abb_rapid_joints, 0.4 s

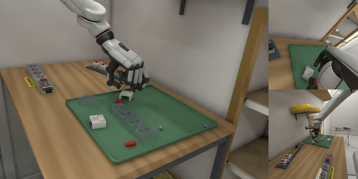R joints 3 11 119 -61 37 74, 609 -104 38, -1 0 -100, 69 -72 0, 25, tips 23 34 155, 23 99 157, 9 62 105, -14 57 94, -30 55 84. Torso joints 404. Camera 207 -762 365, 51 77 -38, 85 -53 8
MoveAbsJ [3.0,10.8,119.4,-60.6,37.0,73.9], vmax, fine, tool0;
g_MoveTo 25.1;
Set_thumb [22.9,34.2,154.6];
Set_index [23.4,99.2,156.9];
Set_middle [9.1,62.0,105.0];
Set_ring [-14.3,57.0,93.8];
Set_little [-30.0,55.5,84.3];
Set_torso [403.9];

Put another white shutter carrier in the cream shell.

MoveAbsJ [2.1,13.5,118.5,-62.4,37.1,76.9], vmax, fine, tool0;
g_MoveTo 25.3;
Set_thumb [23.1,34.0,155.4];
Set_index [23.0,99.2,156.8];
Set_middle [9.0,62.0,105.1];
Set_ring [-14.4,57.2,93.2];
Set_little [-29.6,55.4,84.1];
